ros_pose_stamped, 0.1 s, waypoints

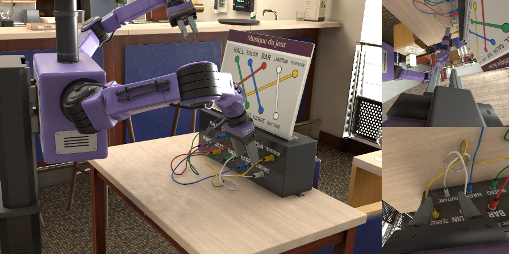R 563 -145 124, 37 8 -92, -21 98 0, 59. L 475 149 460, 11 -77 -62, 94 -13 33, 24. Base. Camera -89 -1396 644, 33 90 -30, 94 -34 3
right_pose: {position: {x: 0.5630, y: -0.1445, z: 0.1237}, orientation: {x: -0.103, y: 0.975, z: 0.020, w: 0.194}}
right_gripper: {position: 0.0594}
left_pose: {position: {x: 0.4751, y: 0.1489, z: 0.4604}, orientation: {x: 0.722, y: 0.538, z: -0.207, w: 0.382}}
left_gripper: {position: 0.0241}
base: {forward: 0.0000, left: 0.0000, turn_left: 0.000}

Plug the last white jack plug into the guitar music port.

right_pose: {position: {x: 0.4720, y: -0.1631, z: 0.2215}, orientation: {x: -0.104, y: 0.976, z: 0.021, w: 0.190}}
right_gripper: {position: 0.0596}
left_pose: {position: {x: 0.4746, y: 0.1488, z: 0.4610}, orientation: {x: 0.722, y: 0.538, z: -0.206, w: 0.383}}
base: {forward: 0.0001, left: 0.0000, turn_left: 0.000}
